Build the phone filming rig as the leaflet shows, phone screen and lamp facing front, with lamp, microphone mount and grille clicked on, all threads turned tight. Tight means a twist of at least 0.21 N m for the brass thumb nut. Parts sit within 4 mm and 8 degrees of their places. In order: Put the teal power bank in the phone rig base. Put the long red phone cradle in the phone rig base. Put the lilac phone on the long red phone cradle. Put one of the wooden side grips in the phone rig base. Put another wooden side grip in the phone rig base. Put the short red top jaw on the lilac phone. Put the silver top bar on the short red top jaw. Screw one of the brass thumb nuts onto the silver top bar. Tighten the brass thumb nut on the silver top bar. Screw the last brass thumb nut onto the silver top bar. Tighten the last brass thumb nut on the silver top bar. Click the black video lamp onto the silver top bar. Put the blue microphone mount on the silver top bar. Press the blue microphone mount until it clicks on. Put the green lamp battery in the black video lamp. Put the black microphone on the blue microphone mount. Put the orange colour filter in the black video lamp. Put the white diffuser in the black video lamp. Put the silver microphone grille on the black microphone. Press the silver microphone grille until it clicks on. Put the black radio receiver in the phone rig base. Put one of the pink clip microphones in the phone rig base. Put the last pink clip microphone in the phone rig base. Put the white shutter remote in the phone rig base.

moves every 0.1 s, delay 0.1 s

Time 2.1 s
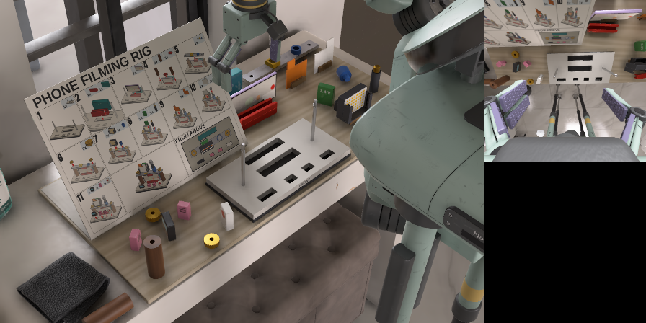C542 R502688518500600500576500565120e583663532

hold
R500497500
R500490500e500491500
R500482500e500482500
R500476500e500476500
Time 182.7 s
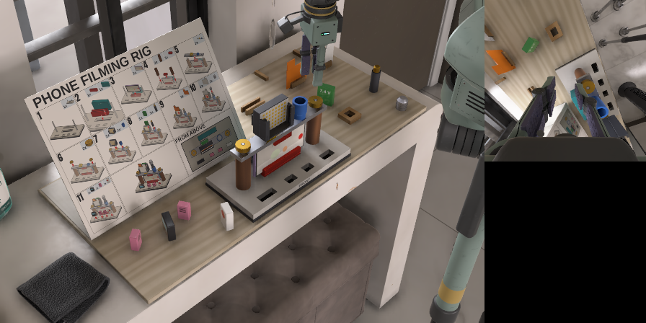C542 R538715558500600499518499402035e624667576

R519522546501532500500
R518522544501531500500
R516524539501527500500
R514527532500522500500
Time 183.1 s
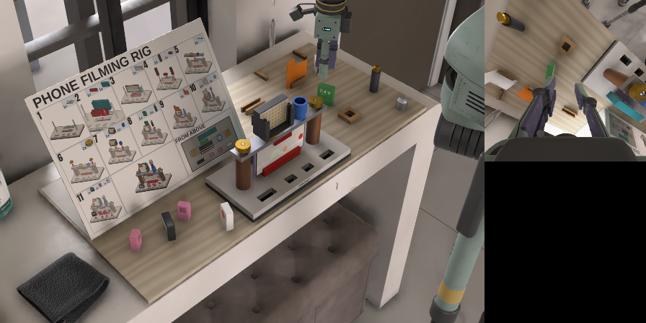C542 R546724577500600499473499404035e635669574

R508528520501514500500
R503526509501506500500
R501516502
R500506500
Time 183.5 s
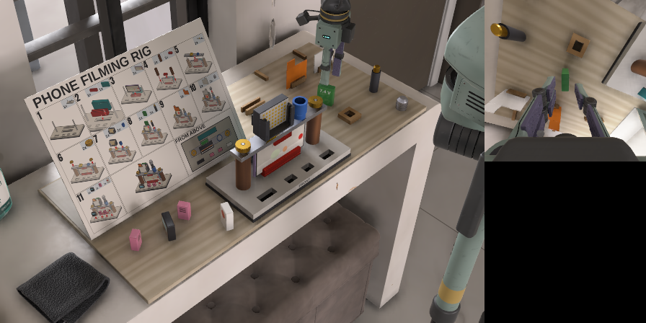C542 R549735584500600500457500410035e639673574

hold
hold
hold
R499505500
R499510500500501500500
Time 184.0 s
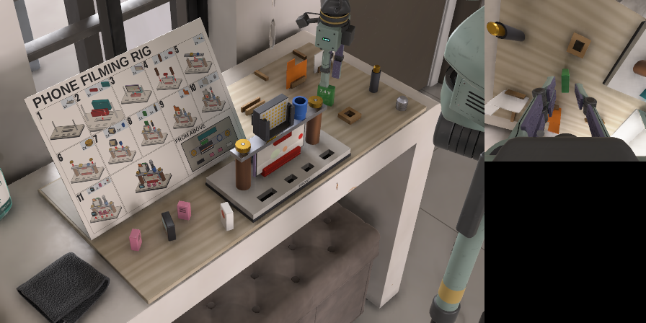C542 R549736584500600500457500410035e639674574

R499513500
R499512500
R500507499
hold
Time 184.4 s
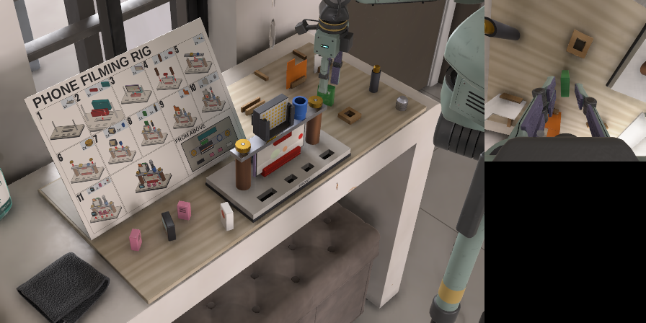C542 R549741584500600500456500410035e639676575

R500500500
R500500500500500500477
hold
hold
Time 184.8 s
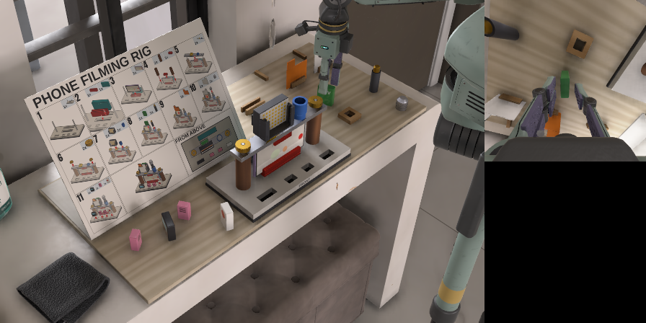C542 R549741584500600500456500410032e639676575

hold
hold
hold
hold
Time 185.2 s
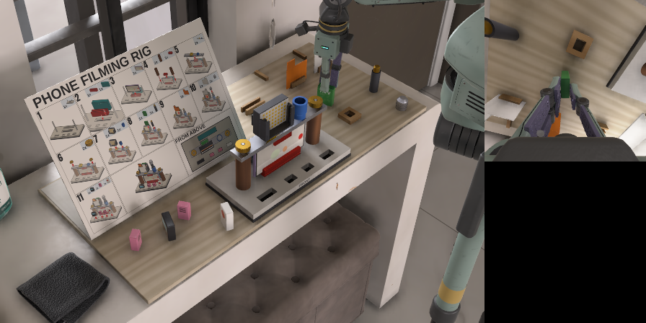C542 R549741584500600500456500410016e639676575

R500500500500500500494
hold
hold
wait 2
R498486498500498500500
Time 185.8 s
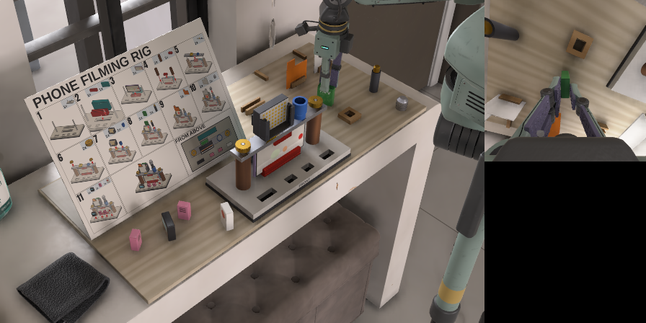C542 R549741584500600500456500410016e639676575

R496472494500496500500
R490464485500491500500
R484464476500486500500
R478466469500482500500
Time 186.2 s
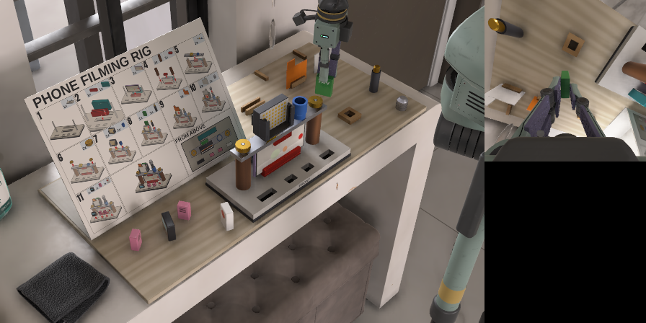C542 R546730580499600500465500406016e637672574

R476469465500480499500
R475469462500479500500
R475470462499479500500
R475470463499479500500
